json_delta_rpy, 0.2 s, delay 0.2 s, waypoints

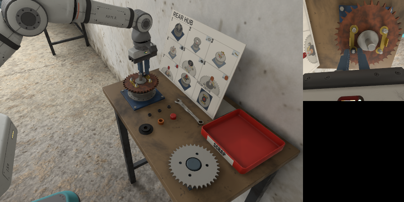R 732 162 96, 0 0 -100, -97 -25 0, 18. Base. Camera 498 -594 605, 25 72 -65, 93 -36 -4

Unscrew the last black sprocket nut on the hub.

{"arm": {"position": {"x": 3.6, "y": 0.0, "z": 0.3}, "rotation": {"roll": -0.4, "pitch": -0.2, "yaw": -44.6}}}
